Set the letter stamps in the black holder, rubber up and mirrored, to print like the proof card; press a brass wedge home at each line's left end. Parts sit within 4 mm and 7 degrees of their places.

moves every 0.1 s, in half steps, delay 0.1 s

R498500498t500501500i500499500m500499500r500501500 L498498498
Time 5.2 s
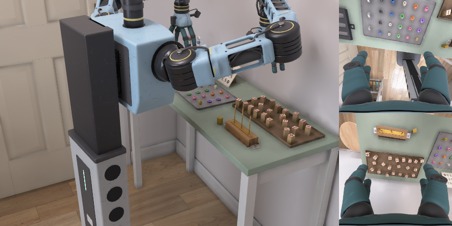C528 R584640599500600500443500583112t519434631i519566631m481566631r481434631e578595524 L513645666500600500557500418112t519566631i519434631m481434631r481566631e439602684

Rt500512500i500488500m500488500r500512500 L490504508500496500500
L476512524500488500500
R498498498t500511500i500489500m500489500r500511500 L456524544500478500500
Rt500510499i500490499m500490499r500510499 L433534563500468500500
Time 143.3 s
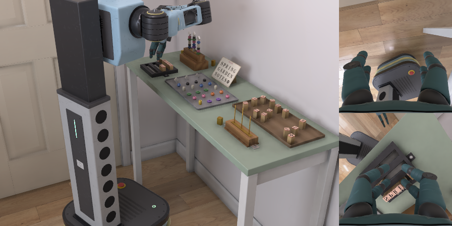C528 R483686746478597504520501598024t519480631i519520631m481520631r481480631e531616676 L389793741500600500595500530112t519566631i519434631m481434631r481566631e376663743

R486502526504416474500e427494544
R489502522505424477500e440498530
R492502519508438481500e457498521
R496506511507454487500
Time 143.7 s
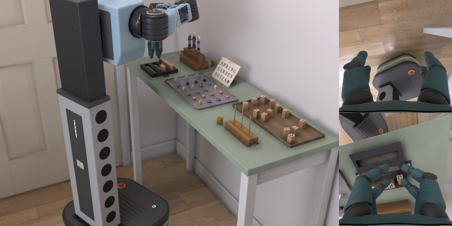C528 R481687751492600497472501596024t519480631i519520631m481520631r481480631e519616684 L389793741500600500595500530112t519566631i519434631m481434631r481566631e376663743

R499508506504472493500
hold
hold
hold
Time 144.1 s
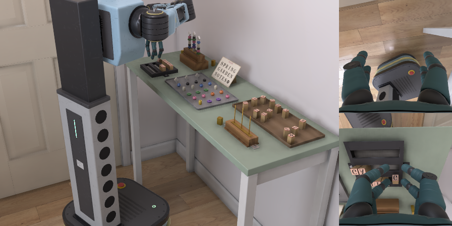C528 R480688752497600498456500590024t519480631i519520631m481520631r481480631e515616686 L389793741500600500595500530112t519566631i519434631m481434631r481566631e376663743

hold
R502510498502498500500i500499500m500499500
R504522499502496500500
R506530501
R506530499
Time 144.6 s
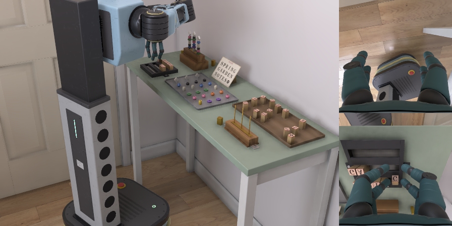C528 R481690752497600498455500589023t519480631i519519631m481519631r481480631e515617686 L389793741500600500595500530112t519566631i519434631m481434631r481566631e376663743

R504524499
R504518499
R502510498
hold
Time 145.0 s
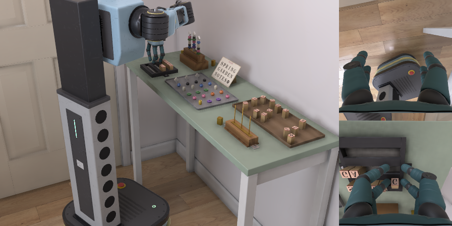C528 R482695753497600498454500589023t519480631i519519631m481519631r481480631e514620686 L389793741500600500595500530112t519566631i519434631m481434631r481566631e376663743

R500502498
Rt500505500i500496500m500496500r500505500
Rt500508498i500490497m500490497r500510497
Rt500504500i500496500m500497500r500504500
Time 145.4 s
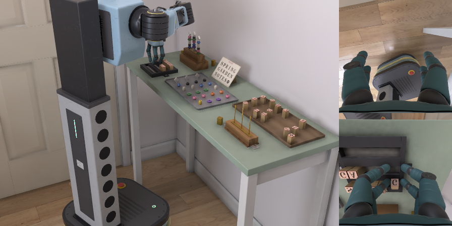C528 R482695753497600499454500589019t519483631i519518631m481517631r481482631e514620686 L389793741500600500595500530112t519566631i519434631m481434631r481566631e376663743

Rt500508497i500489496m500489496r500511496
Rt500499501i500502502m500500501r500501501
Ri500503502
R501496496i500505502m500500501
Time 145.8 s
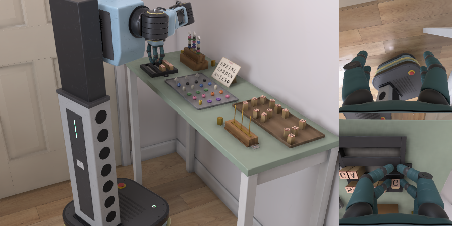C528 R482695753497600499454500589007t519488630i519511630m481516631r481484631e514620686 L389793741500600500595500530112t519566631i519434631m481434631r481566631e376663743

R501490496
R501482496t500499500m500498500
R501468496
R499458496m500497499r500502499
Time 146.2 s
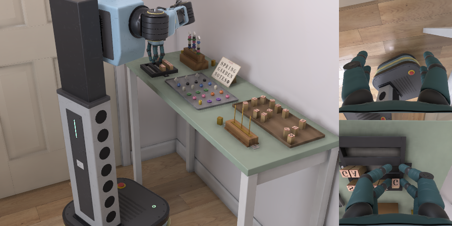C528 R482694753497600499454500589013t519485631i519515631m481516632r481484632e514620686 L389793741500600500595500530112t519566631i519434631m481434631r481566631e376663743

R498452498
R498452498
R500468498
R501482496m500497499
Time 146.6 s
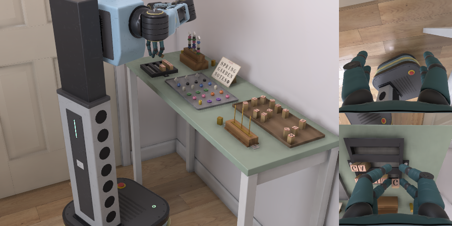C528 R482686753497600499454500589014t519485631i519515631m481516632r481484631e516616685 L389793741500600500595500530112t519566631i519434631m481434631r481566631e376663743

Rr500503499e498490502
hold
hold
Rm500497498
